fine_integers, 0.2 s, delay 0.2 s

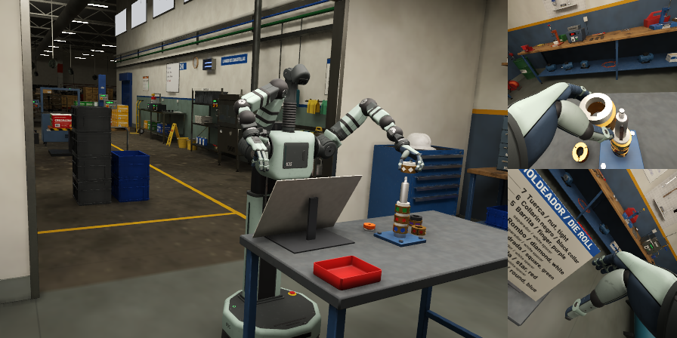R 385 -350 296, 0 0 -100, 100 0 0, 81, tips 13 -10 103, 18 89 104, 3 90 105, -11 90 102. L 575 267 296, 31 -52 -79, -86 -51 0, 53, tips 12 -3 105, 19 -68 105, 5 -69 105, -8 -36 47. Base. Camera 1774 -1181 546, -85 50 -16, 49 87 5
38486,-34956,29574,-22212,-22205,29,8060,1254,-1035,10329,1775,8899,10427,331,8962,10528,-1055,8990,10218,57504,26668,29640,23491,-13477,7950,5251,1164,-294,10514,1928,-6758,10514,496,-6851,10506,-814,-3564,4671,0,0,0

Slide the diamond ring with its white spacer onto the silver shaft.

38529,-35086,29512,-22208,-22202,23,8060,1251,-1032,10330,1776,8897,10428,329,8961,10529,-1056,8988,10219,59891,22735,28775,23568,-13375,7958,3762,1363,-3124,10183,1892,-5323,10223,453,-5300,10073,-811,-3521,4705,-16,9,-1
